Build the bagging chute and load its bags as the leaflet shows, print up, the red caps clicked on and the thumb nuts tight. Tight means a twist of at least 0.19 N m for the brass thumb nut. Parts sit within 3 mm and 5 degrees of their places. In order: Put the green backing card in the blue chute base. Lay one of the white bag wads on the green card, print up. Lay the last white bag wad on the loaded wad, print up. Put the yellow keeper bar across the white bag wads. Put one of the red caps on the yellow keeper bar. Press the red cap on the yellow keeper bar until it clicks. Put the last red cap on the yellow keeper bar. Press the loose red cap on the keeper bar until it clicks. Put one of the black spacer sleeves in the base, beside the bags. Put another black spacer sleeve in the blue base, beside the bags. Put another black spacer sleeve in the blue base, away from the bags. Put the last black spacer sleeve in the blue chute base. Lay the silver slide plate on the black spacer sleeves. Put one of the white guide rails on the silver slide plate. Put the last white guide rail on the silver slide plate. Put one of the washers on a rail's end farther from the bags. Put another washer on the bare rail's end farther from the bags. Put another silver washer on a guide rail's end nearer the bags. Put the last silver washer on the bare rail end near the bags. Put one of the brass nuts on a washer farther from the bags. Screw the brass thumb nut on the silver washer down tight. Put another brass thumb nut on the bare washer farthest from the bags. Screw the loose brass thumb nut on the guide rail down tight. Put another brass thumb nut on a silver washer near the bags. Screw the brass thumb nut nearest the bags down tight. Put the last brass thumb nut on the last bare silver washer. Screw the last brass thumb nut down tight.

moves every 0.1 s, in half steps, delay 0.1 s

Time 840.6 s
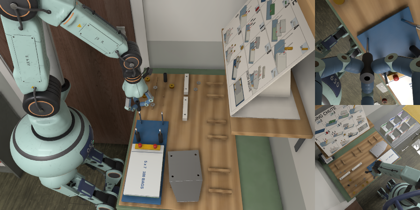C550 R469700417499600500541500409013t500486632i512507632m488507632e410574404

R500512500
R500512500501500501500
R500510500
R500510500
R500512500
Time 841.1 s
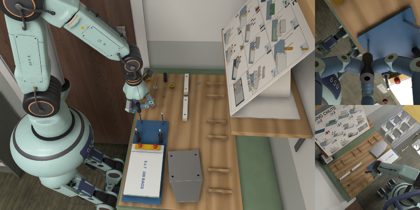C550 R469703417498600500541501409013t500486632i512507632m488507632e413575405

R500512500
R500510500
R500506500i494497497m506495497
hold
hold
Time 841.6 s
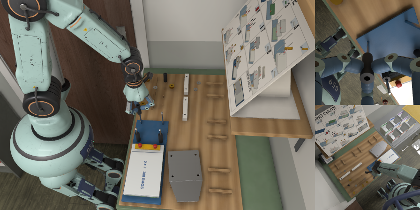C550 R469705417498600500541501409013t500486632i512507632m487507632e415575405

hold
R500522500
R500546500
R500560500
R500562500
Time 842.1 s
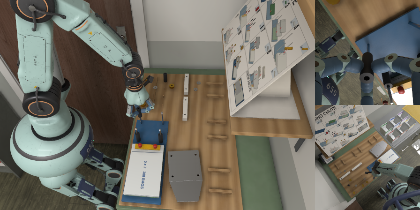C550 R469713417498600500541501409013t500485632i512507632m487506632e422578406

R500556500
R500546500t500504498i496497498m505497497
R500526500500500497500t500501499i499499499m502499499
R500508500t500499500i501501500m499500500
Rt500497500i503502500m497502500
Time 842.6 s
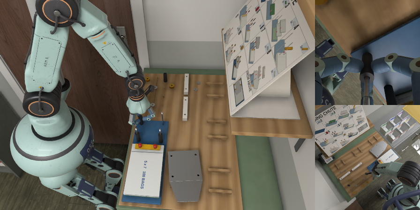C550 R469723417499600500541501409014t500485632i513507632m487507633e432582408

Rt500495500i504503500m495502500
Rt500494500i505503500m494504500
Rt500496500m496503500
hold
Rm500501500
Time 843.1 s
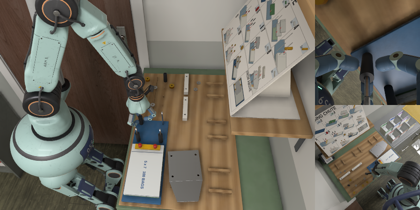C550 R469723417499600500541501409028t500478632i519511632m481511633e432582408

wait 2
R500476500t500499500i501501500m499501500
R500448500
R500414503
R504396510
R519416548
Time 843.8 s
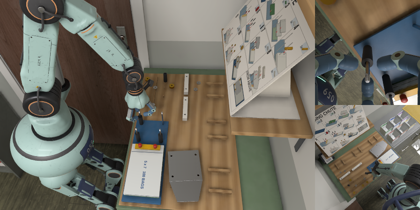C550 R469709417500600500541500409030t500477632i519512632m480512633e416576406

R537452589
R550496614
R551528618
R549540621
R549542621
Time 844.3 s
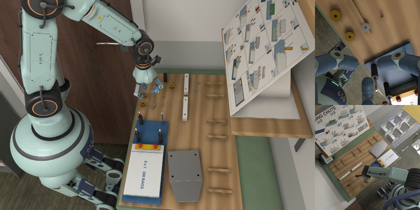C550 R480704442499600499541500409030t500477632i520512632m480512633e428581416

R549542618501500499500
R550544619
R547542616501500499500
R543540606
R531534577
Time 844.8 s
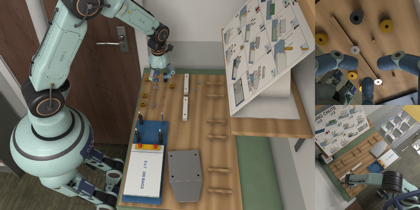C550 R493714474499600499541499409030t500477632i520512632m480512633e444596435

R518526547
R510514521
hold
hold
hold
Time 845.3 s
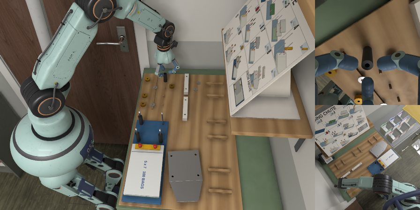C550 R497719483500600499541500409030t500477632i520512632m480512633e446600439

R500504500
R500508500
R500510500
R500512500
R500512500
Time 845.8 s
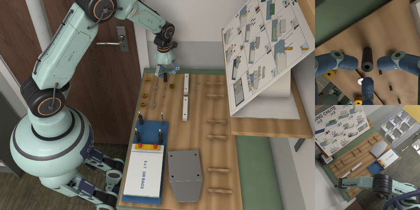C550 R497721483500600500541500409030t500477632i520512632m480512633e447601440

R500512500
R499512499
R499512499
R500510500
R500510500
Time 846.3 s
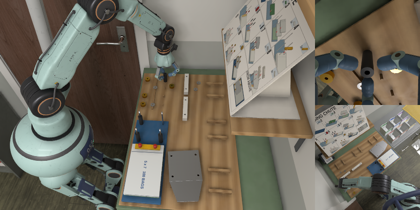C550 R497724483500600500541500409030t500477632i520512632m480512633e448603441

R500510500
hold
hold
Rt500505500i496497500m504497500
hold
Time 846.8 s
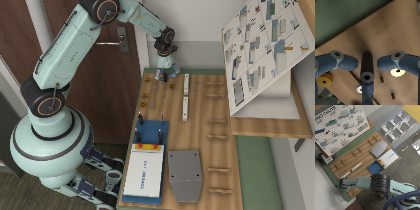C550 R497725483500600500541500409028t500478632i519511632m481511633e449603441

Rt500505500i496497500m504497500
Rt500503500i496497500m505497500
Rt500503500i496498500m505498500
Rt500503500i496498500m505498500
Rt500504500i496498500m505497500
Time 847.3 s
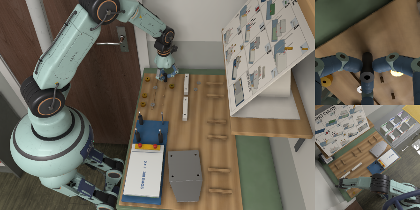C550 R497725483500600500541500409015t500484633i514508633m487508633e449603441

Rt500500499i498499498m502498498
Rt500502498i495497496m505497496
Rt500504496i493496494m507496493
Rm507496495
R500496500i494497496
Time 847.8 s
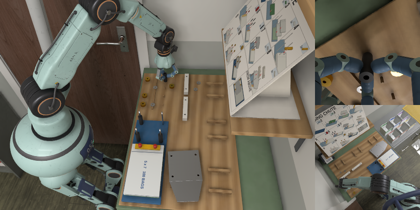C550 R497725483500600500541500409013t500485632i512507632m488507632e449603441

R500490500
R500488500
R500488500
R500488500
R500490500
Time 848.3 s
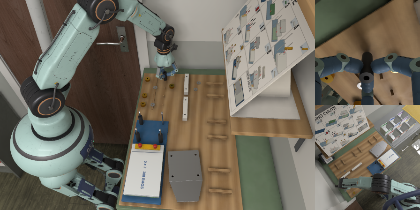C550 R497722483500600500541500409013t500485632i512507632m488507632e447602440

R500494500
hold
hold
R500488486
R499474465
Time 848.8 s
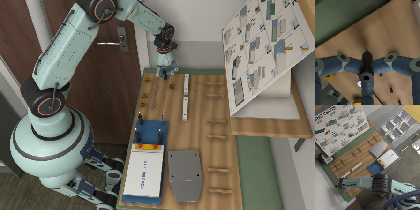C550 R497721482500600500541500409013t500485632i512507632m488507632e447600439

R498466432
R495464404
R492460387499500501500
R492458381
R494458380
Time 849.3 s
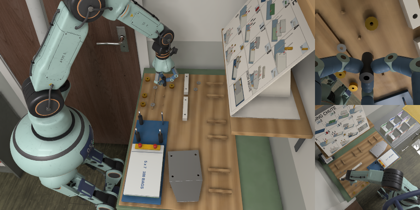C550 R495710456500600500541500409013t500485632i512507632m488507632e440589424

R494458380499500501500
R494458380
R495458381
R494460385497500503500
R494466397
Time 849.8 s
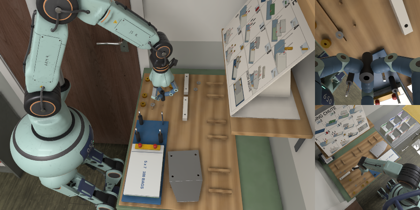C550 R493699424499600500541500409013t500485632i512507632m488507632e428581409

R496490431
R499514465
R502516487
R501506496
hold
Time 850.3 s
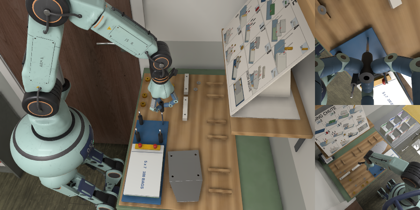C550 R492699414498600499541500409013t500485632i512507632m488507632e428580406

hold
hold
R500506500
R500510500
R500512500
R500510500
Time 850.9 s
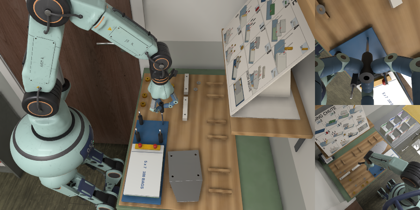C550 R492701414498600499541500409013t500485632i512507632m488507632e429581406

R500510500
R500512500i495496497m505495496
R500512500
R500512500
R500510500
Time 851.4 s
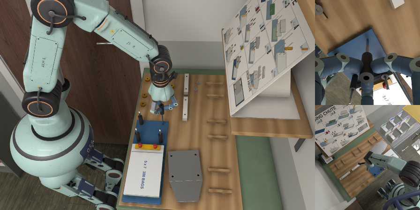C550 R492704414498600499541500409013t500485632i512506632m488506632e431582406

hold
hold
R500504500
R500522500
R500542500
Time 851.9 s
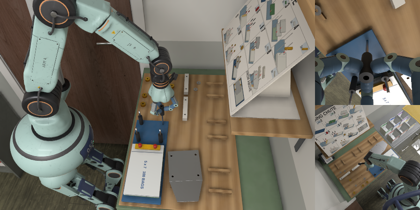C550 R492706414498600499541500409013t500485632i512506632m488506632e432583407

R500558500
R500564500
R500558500
R500544500t500503498i496498498m505497497
R500524500t500501499i499499499m502499499
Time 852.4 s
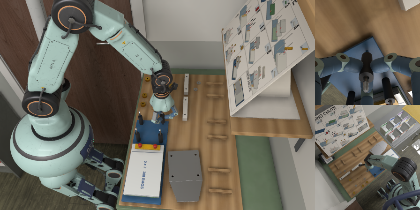C550 R492721414498600499541500409013t500484632i512506632m488506632e443589408

R500508500t500499500i501500500m499500500
Rt500497500i503502500m497502500
Rt500495500i504503500m495502500
Rt500494500i505504500m494504500
Rt500497500m496503500
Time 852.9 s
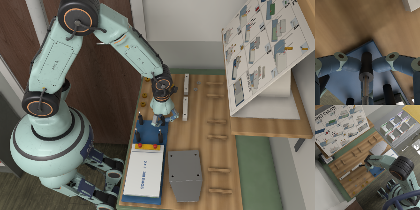C550 R492723414498600499541500409021t500480632i516508632m484508632e443589408

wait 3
Rt500501501i500500501
hold
hold
R500482500
R500464500
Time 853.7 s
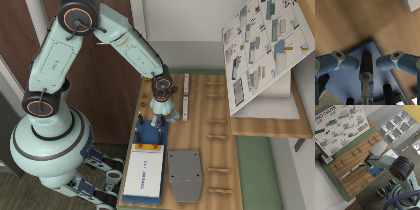C550 R492721414498600499541500409027t500479633i519511633m481510632e442589408

R500458500
R499464501
R500480500
hold
hold
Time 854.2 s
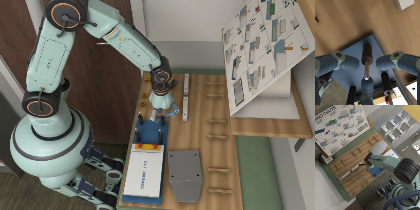C550 R492714414498600499541500409027t500479633i519511633m481510632e437585407

hold
Rt500496502i503502502m497502503
Rt500475510i520512511m479512512
Rt500443509i549529511m450529511
Rt500430498i563536499m437536499
Rt500440485i554531486m446531486
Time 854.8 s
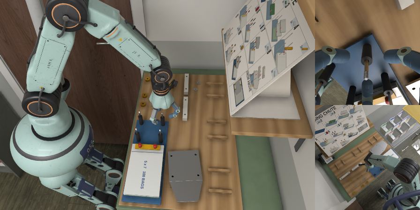C550 R492714414498600499541500409101t500440645i550529647m450529647e437585407

Ri534520482m466520482
Rt500484489
Rt500494496
hold
R503500492501492501500t500512510i489493508m512493508
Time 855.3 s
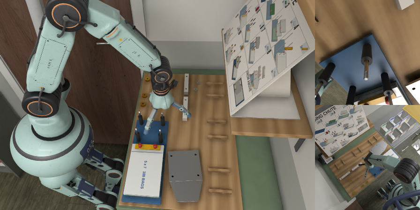C550 R492714414498600499541500409142t500391627i594555630m405555629e437585407

R507500476501476501500t500512510
R514502458501458499500t500511509i489493508m511494508
R523502441501442499500t500513509i491495507m510495508
R525502431501432499500t500512508i490494508m509495508
R526502429501430499500t500512507i490494507m510494507
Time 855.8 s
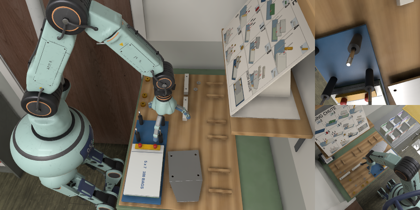C550 R496714403498600500571501429142t500408641i581546640m419547640e440587402

R526502429499430499500t500500499i497498502m503498502
R526500429499428499500t500503501i493496503m507495503
R525502428500426500500t500500501i497498502m504498502
R525502428501428499500i497499502m503498502
R527502428500428497500t500503502
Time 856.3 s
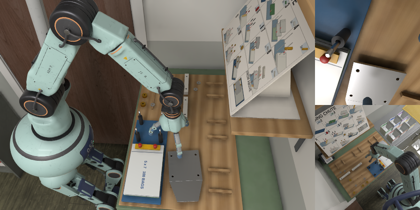C550 R503715383498600500599502489142t500415645i571541646m429541646e444591394

R526502429499430499500
R526506429499430499500
R526514432499430499500
R519526448499446499500
R510538470500470500500
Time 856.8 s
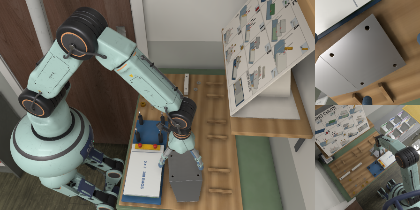C550 R510717365499600500586501552142t500418647i571541646m429541646e450597386

R504534490500488500500
hold
hold
hold
hold
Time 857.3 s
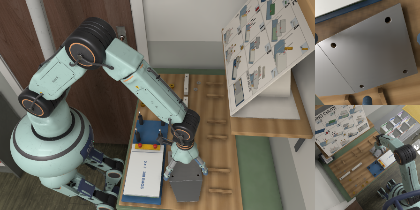C550 R510723362499600500580501559142t500418647i571541646m429541646e452599385

R500504500
R500508500
R500510500
R500512500
R500512500499500499500
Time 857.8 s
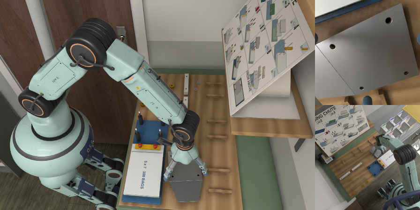C550 R510724362499600500581501559142t500418647i571541646m429541646e453601384

R500512500
R500510500
R500510500
R500512500
hold
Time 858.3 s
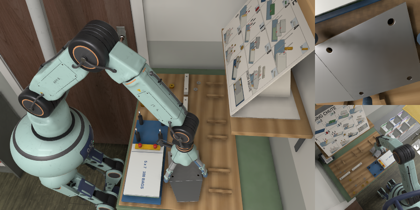C550 R510727362500600500581500559142t500418647i571541646m429541646e455602384

hold
R500500500
hold
Rt500504500i497498500m504498500
Rt500505500i496497500m505497500
Rt500505500i496497500m505497500
Rt500501500i496498500m502499500
Rt500502501i497498501m504498501
Rt500509503i488493504m513492504
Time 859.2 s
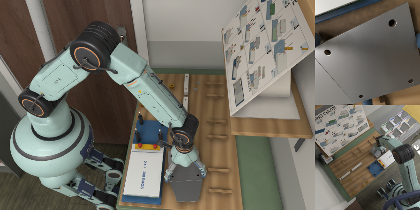C550 R510728362500600500581500559139t500422647i566538646m434539646e455602384

Rt500516504i480489505m521487505
Rt500518503i477487504m523486504
Rt500517503i479489504m523486504
Rm523485504
Rt500514503i483494503m521483504
Rm521482504
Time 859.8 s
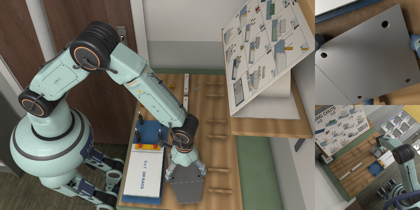C550 R510728362500600500581500559130t500426648i561533649m436540647e455602384

Ri484496502m521481504
hold
R500496500i485497502m521481504
R500490500
R500480500
R500470500
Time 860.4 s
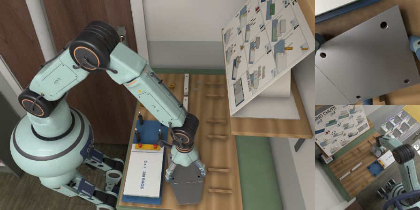C550 R510727362500600500581500559130t500425648i558534649m434538647e454601384

R500474500t499515503i487497502m521480504
hold
Rt499515503
Rt499516503i488496501m522480504
R499496501t498516503i489496501
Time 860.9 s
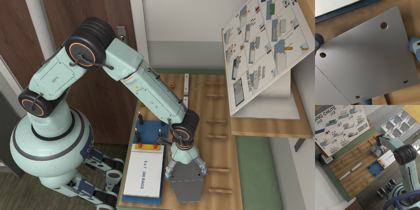C550 R510723362500600500581500559130t500425648i557535650m433537647e453600385

R499480501t498515503
R497458503t498515503i490496501m523480504
R487436518499502501500t498515503
R473424535499504501500t498515503i491497502
R459432555499506499500t498515503m523479504
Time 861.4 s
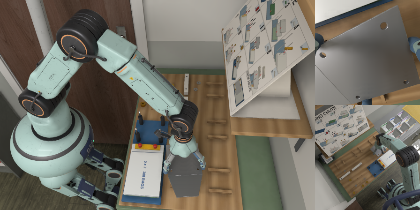C550 R508711366499600499581501558130t500425648i557534649m433537647e445592389

R446450570500508500500t498515503i492497501
R440470579500508500500t497515503
R439484583500508500500t497515503i493497501
R437492584500508503500t497515503
R436492586500508503500t497515503i493498501
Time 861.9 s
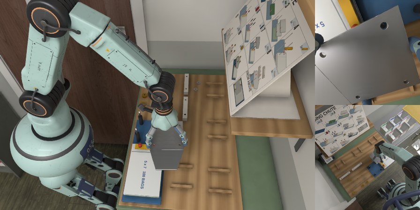C550 R492704387500600499586501552130t500425648i558534649m433537647e429581399

R437492582500508500500t497515503i493498501
R441494577500508500500t497515503m523478504
R456506558501506501500t497515503
R477522531t497516503i494498501
R493520513t497516503
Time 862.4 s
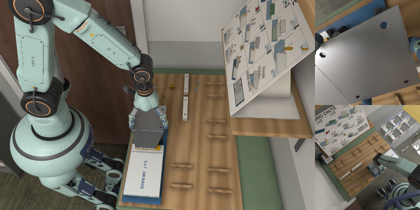C550 R479705405500600499589500546130t500424648i558534649m434537647e421577403

Rt497516503
Rt497516503
Rt497516503
Rt497516503
R500502500t497516503
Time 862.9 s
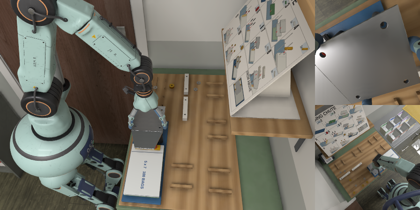C550 R478706405500600499588501547130t500425648i558534649m434537647e421578404

R500508500t497516503
R500510500t497516503
R501508499497502500500t497516503
R499508499t497516503
R500510500t497516503
